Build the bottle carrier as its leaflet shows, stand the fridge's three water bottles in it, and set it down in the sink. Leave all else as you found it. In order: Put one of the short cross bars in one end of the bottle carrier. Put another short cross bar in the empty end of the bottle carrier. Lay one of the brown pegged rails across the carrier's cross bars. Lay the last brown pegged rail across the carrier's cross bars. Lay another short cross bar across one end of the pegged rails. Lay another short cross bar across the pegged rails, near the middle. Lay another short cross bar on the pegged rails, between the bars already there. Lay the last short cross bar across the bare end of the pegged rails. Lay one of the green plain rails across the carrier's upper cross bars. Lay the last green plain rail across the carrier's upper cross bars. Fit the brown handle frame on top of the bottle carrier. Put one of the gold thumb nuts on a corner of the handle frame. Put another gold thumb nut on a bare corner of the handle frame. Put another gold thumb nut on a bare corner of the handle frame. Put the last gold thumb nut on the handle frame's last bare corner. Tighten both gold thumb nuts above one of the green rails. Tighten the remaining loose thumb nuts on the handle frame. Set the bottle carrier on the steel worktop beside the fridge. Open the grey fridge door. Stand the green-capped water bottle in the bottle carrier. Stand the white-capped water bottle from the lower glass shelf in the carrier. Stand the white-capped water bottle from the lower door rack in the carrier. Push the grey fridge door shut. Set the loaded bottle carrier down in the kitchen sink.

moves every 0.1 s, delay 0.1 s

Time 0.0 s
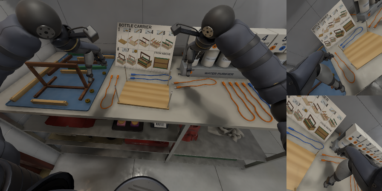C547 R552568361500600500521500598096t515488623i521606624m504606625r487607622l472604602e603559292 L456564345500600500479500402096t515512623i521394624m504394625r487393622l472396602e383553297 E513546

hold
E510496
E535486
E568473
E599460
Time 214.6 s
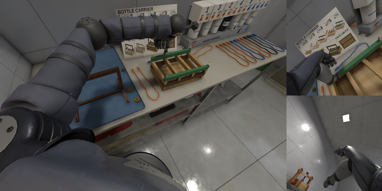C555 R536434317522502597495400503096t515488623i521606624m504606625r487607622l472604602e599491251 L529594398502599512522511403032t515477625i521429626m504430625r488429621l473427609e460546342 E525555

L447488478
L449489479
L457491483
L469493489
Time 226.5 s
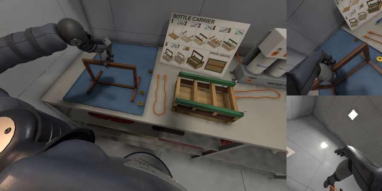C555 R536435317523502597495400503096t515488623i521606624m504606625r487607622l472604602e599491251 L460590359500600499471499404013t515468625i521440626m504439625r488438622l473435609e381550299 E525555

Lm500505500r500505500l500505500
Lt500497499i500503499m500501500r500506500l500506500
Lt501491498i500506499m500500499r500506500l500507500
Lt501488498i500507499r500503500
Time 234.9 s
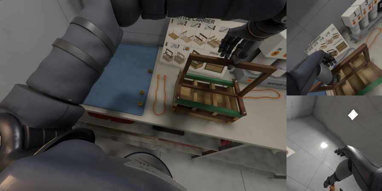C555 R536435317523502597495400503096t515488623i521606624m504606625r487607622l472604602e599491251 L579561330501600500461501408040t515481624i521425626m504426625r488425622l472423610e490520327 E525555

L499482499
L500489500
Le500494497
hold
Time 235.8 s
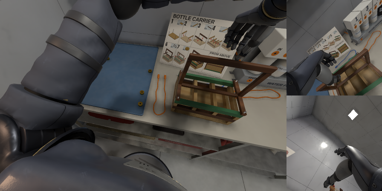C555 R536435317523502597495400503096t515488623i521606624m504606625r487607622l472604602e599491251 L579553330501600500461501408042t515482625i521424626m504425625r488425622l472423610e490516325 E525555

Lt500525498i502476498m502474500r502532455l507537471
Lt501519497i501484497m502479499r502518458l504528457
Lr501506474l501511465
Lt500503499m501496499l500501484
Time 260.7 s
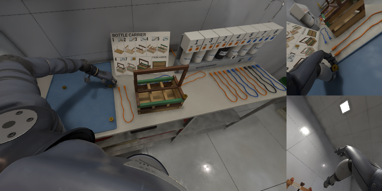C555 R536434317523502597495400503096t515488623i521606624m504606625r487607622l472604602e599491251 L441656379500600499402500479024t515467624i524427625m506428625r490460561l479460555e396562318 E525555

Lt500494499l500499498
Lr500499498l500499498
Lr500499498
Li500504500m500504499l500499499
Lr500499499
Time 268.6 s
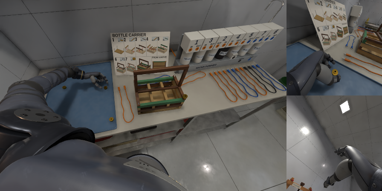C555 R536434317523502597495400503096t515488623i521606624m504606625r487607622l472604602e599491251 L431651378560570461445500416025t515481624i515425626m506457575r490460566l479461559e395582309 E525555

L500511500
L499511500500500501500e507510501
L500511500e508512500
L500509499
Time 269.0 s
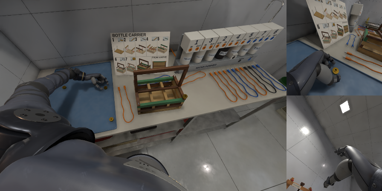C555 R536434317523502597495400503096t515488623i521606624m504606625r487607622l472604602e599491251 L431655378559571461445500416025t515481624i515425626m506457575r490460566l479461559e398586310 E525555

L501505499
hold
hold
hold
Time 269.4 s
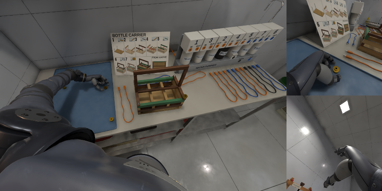C555 R536434317523502597495400503096t515488623i521606624m504606625r487607622l472604602e599491251 L431657378559571461445500416025t516481624i515426626m506457575r490460566l479461559e400588310 E525555

Lt499496500i500505500
Lt499495500
Lt499495500i499506500
L500502500t499495500i499506500
Lt499495500i500506500
Lt499495500i500507500
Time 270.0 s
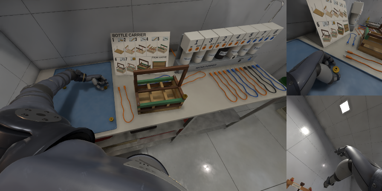C555 R536434317523502597495400503096t515488623i521606624m504606625r487607622l472604602e599491251 L431657379559571461445500416018t516476625i515430626m506457575r490460566l479461559e400588310 E525555

Lt499495500i500508500
Lt499495500i500508500
Lt499499500i500505499
Lt500495498i501508497m500500499r500500499
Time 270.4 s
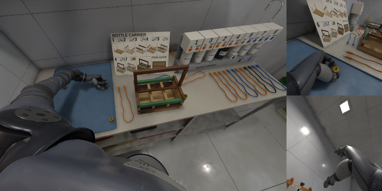C555 R536434317523502597495400503096t515488623i521606624m504606625r487607622l472604602e599491251 L431657379559571461445500416011t516472625i515436627m506457575r490460566l479461559e400588310 E525555

Lt500490497i501512496m500500497r500500497l500500498
Lt500488497l501500497
Lm500500497r500500497
Lt500489497i502511497m500500497r500500497l501499497
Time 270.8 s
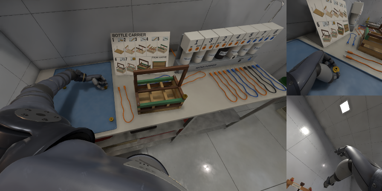C555 R536434317523502597495400503096t515488623i521606624m504606625r487607622l472604602e599491251 L431657379559571461445500416010t516472625i515438626m506456572r490460564l479461557e400588310 E525555

Lm500500497
Lm500500497r500500497l500500498
Lm500500497r500499497l500500498
L500500499
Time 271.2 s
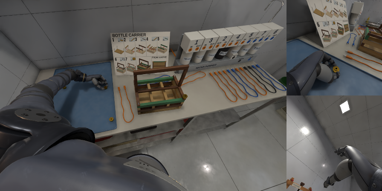C555 R536434317523502597495400503096t515488623i521606624m504606625r487607622l472604602e599491251 L431657379559571461445500416010t516472624i516438626m506456569r490460560l479460554e400588310 E525555

L500493499m500500497r500499498l500499498
L500485500501500501500e487493491
L500481500505500508500t501493498i501508497m500500497r500499498
L502483498510500516500t500495499i500506498m500499499r500498500
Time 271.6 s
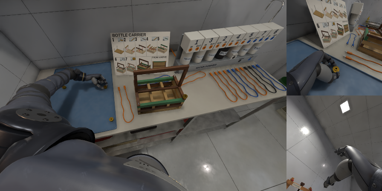C555 R536434317523502597495400503096t515488623i521606624m504606625r487607622l472604602e599491251 L431654378559571462445500416010t515472624i516437626m506456565r490459558l478459552e397586308 E525555

L504487497514500522500t501494499m500500501r500499501l500500501
L505494496516500525500m500500502r500500502l501500502
L505497497516500524500i501505499m500500503
L505499497515500522500r500500502
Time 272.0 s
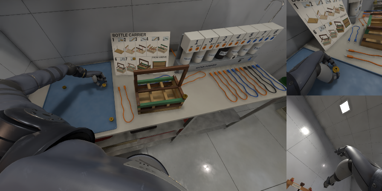C555 R536434317523502597495400503096t515488623i521606624m504606625r487607622l472604602e599491251 L431650378534591476445499416011t515472624i515437626m506456565r490458558l478459553e386572302 E525555

L505499498514501519500i501506499l500500501
L504499498512501516500
L503499498510500514500
L503500498509500514500
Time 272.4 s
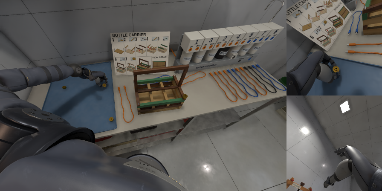C555 R536434317523502597495400503096t515488623i521606624m504606625r487607622l472604602e599491251 L432650378506600495445500417010t516472624i515437626m506456567r490458560l478459554e382562300 E525555

L503500498510500515500
L503501498511500516500
L502501499511500517500
L502501499512500519500
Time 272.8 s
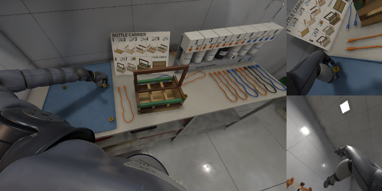C555 R536434317523502597495400503096t515488623i521606624m504606625r487607622l472604602e599491251 L433650377485598509445499417010t516472624i515437626m506456567r490458560l478459554e382562300 E525555

L504502498515500522500
L505503498517500525500
L504503498517500524500i501508498
L503505499514500520500t501493498r500500499
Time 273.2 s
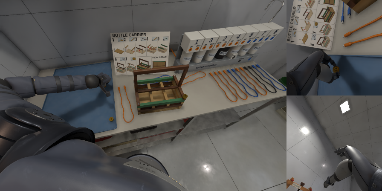C555 R536434317523502597495400503096t515488623i521606624m504606625r487607622l472604602e599491251 L433651377456585528445499416010t516472624i515437626m506456567r490458560l478459554e384570301 E525555

L502509499508500512500t500492498i501510497m500500499r500500498l500500499
L501512500503500505500t500495499i500506498
L500512500r499500500
L499509499t500494499m500500501r500500501
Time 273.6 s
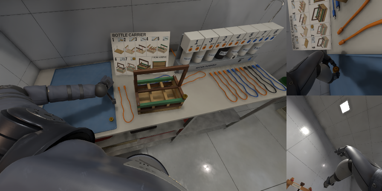C555 R536434317523502597495400503096t515488623i521606624m504606625r487607622l472604602e599491251 L433654377441571539445500416010t516472624i515437626m506456566r490458559l478459554e388580301 E525555

L500504499l501500501
L500501500
hold
hold
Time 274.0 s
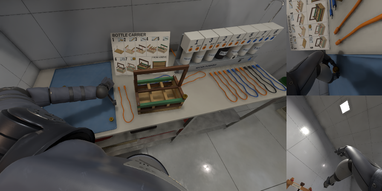C555 R536434317523502597495400503096t515488623i521606624m504606625r487607622l472604602e599491251 L433656377441571539445500416011t516472625i515437626m506456567r490458560l479459554e389581301 E525555

Lt500495499i501505499
Lt500498500i500502500
Lt500501500i500499500
Lt500502500i500498500
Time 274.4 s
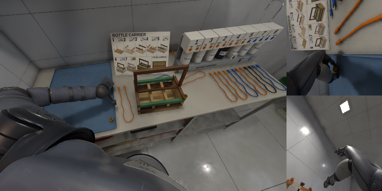C555 R536434317523502597495400503096t515488623i521606624m504606625r487607622l472604602e599491251 L433656377441571539445500416011t515473625i515436626m506456567r490458560l479459554e389581301 E525555

Lt501503500i500497500
Lt501504500i500496500
Lt500508500i500490500m500500502r500500502l500500502
Lt499505499i500492499l500502503
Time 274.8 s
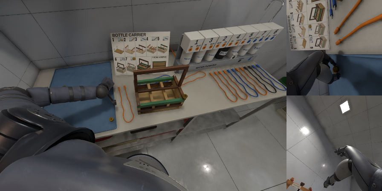C555 R536434317523502597495400503096t515488623i521606624m504606625r487607622l472604602e599491251 L433656377441571539445500416018t516477625i515432626m506456568r490458560l479459554e389581301 E525555

Lm500499503r499500503l500501504
Lm500501505l500501503
Lr500500502
Lr500500502
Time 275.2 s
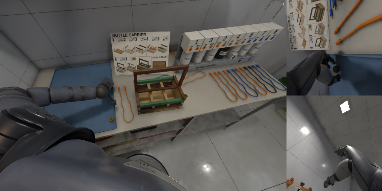C555 R536434317523502597495400503096t515488623i521606624m504606625r487607622l472604602e599491251 L433656377441571539445500416025t515480624i515425625m506456573r490458563l478461559e389581301 E525555

L500499500m500500501
L500492500500500499500r500501501
L500483500498500497500r500501501
L498482501493500489500
L496487502486500480500
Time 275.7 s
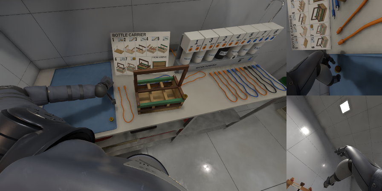C555 R536434317523502597495400503096t515488623i521606624m504606625r487607622l472604602e599491251 L433653377442572538445500416024t515480624i515425625m506457574r490459565l478461559e387578301 E525555

L495492503482500474500
L495496503482500473500
L496497503485500476500
L497498502488500481500
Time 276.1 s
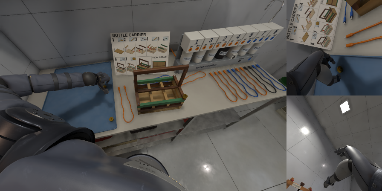C555 R536434317523502597495400503096t515488623i521606624m504606625r487607622l472604602e599491251 L432650377470594519445499417025t515480624i515425625m506457574r490459566l478461559e383565300 E525555

L497499502490500484500
L497500501490499485500
L497500502490499486500
L497500502490500486500
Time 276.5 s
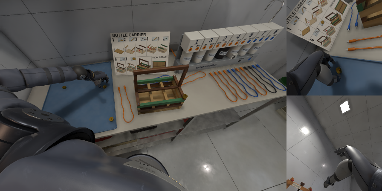C555 R536434317523502597495400503096t515488623i521606624m504606625r487607622l472604602e599491251 L432650378495600503445500416025t515480624i515425625m506457574r490459566l478461559e382561300 E525555

L498501502491500486500
L498501501490500484500
L498501502486500479500e507527501
L496501503483500475500
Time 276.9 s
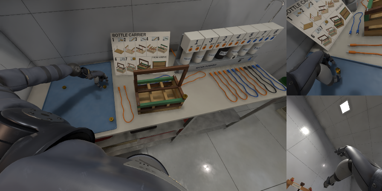C555 R536434317523502597495400503096t515488623i521606624m504606625r487607622l472604602e599491251 L431650378515598489445499416025t515480624i515425625m506457574r490459566l478461559e383564300 E525555

L495503502482500473500
L496502503484500474500
L498502502487500479500
L499501501491500487500
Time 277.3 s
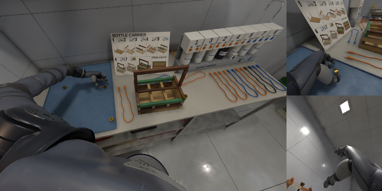C555 R536435317523502597495400503096t515488623i521606624m504606625r487607622l472604602e599491251 L431650379550580467445500416025t515481624i515425625m506457574r490459566l478461559e391581304 E525555

L499500500496500494500
hold
hold
hold
